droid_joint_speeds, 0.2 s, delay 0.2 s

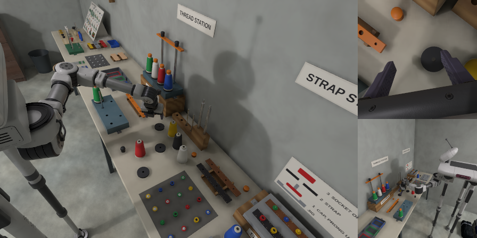R joints -71 96 100 113 112 78 -95, 738 190 77, 27 28 -92, 76 -65 2, 76. Torso joints 663. Base. Camera 345 -571 830, 45 60 -67, 84 -54 8

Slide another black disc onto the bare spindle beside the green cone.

[0.09, -0.07, 0.10, -0.05, 0.14, -0.07, -0.01, 0.31, 0.000, 0.000, 0.000, 0.00]
